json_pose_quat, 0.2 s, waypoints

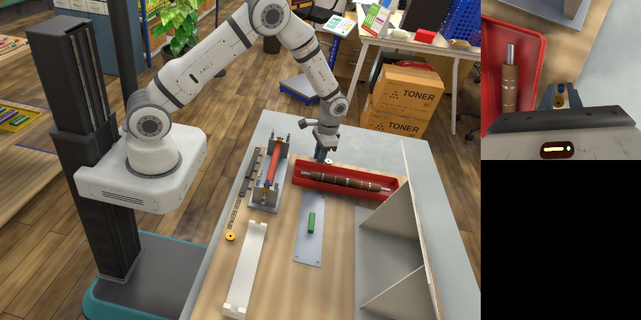R 558 255 31, 1 0 -100, -37 93 0, 25. Base. Camera 439 -695 733, -13 77 -63, 97 23 7
{"arm": {"position": [0.558, 0.255, 0.031], "rotation": [0.005, -0.187, 0.982, 0.000], "gripper": 0.025}, "base": [0.000, 0.000, 0.000]}

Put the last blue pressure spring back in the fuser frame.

{"arm": {"rotation": [0.005, -0.181, 0.983, 0.000], "gripper": 0.009}, "base": [0.001, 0.000, 0.000]}
